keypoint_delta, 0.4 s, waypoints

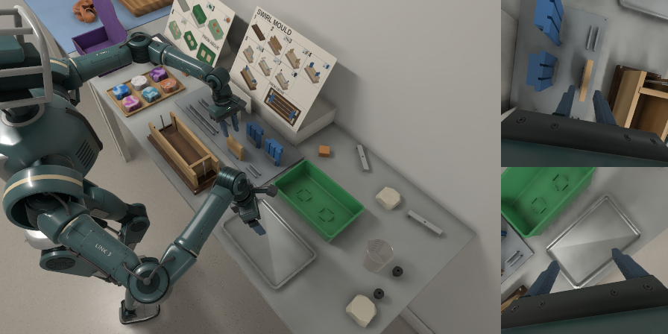R 27 949 536, 33 94 6, 18 0 -98, 98. L -65 977 898, 17 97 -20, -78 1 -62, 34. Base. Camera 1087, 0 80 60, 100 -1 0

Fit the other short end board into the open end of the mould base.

R500500500 L501539500497500499497501499 B500500500
